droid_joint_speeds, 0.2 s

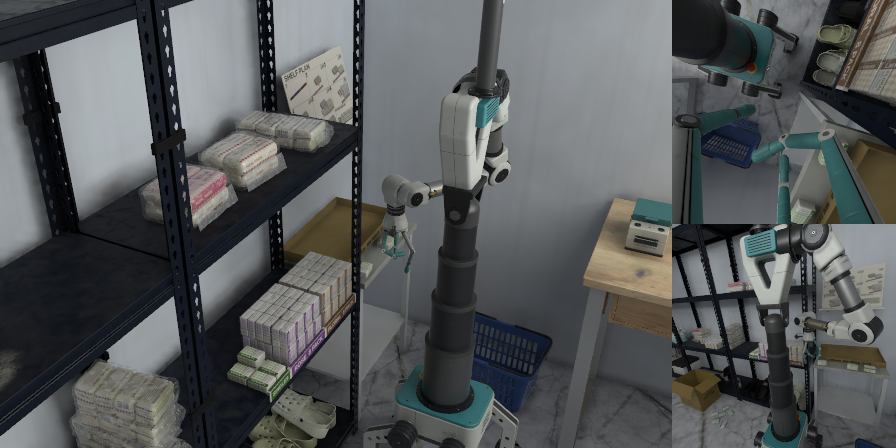R joints -2 33 -58 124 15 -94 75, 253 -106 785, -1 0 -100, 98 -21 -1, 81, tips 0 -52 200, -31 -18 157, -46 27 200. Torso joints 532. Base. Camera -549 1835 2117, 41 -77 -49, -89 -46 0

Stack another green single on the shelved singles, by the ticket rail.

[0.01, -0.03, -0.02, -0.01, -0.02, -0.03, 0.01, 0.54, 0.000, 0.000, 0.000, 0.000, 0.000, 0.000, 0.000, 0.000, 0.000, 0.000, -0.004, -0.211, 0.00]
